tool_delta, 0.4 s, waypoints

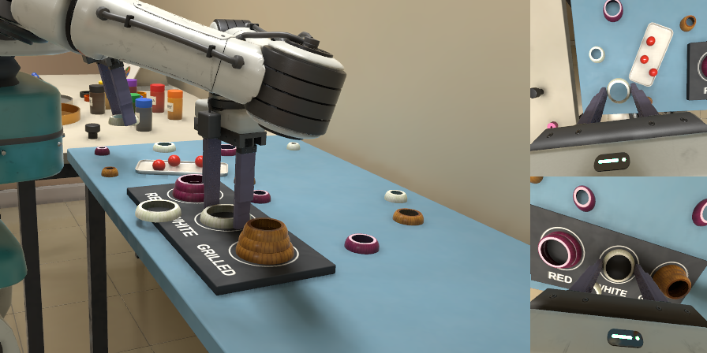R -42 333 908, 0 100 0, 58 0 -81, 75. L -275 264 1254, 21 97 14, 52 1 -85, 56. Camera 361, 2 29 96, 100 -5 0

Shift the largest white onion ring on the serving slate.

R500500498500500500517 L500500500500501501499
